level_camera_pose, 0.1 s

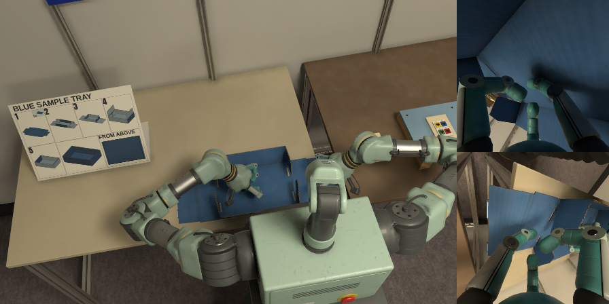R 202 1277 704, -51 86 3, -86 -51 6, 9, tips 0 0 147, 16 9 108, -17 9 108. L -10 1323 710, 54 84 7, -83 54 -10, 11, tips 0 -3 144, 16 -9 108, -17 -9 108. Base. Camera 1335, -7 84 55, 100 8 0
R550819426449586503414449506009t500500500i500500500m500500500 L498831428554584507417554490011t500500500i500500500m500500500 B500500500

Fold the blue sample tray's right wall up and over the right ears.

R561821433458590512414456525010 L497833427553585507416553489028t500531511m500500501
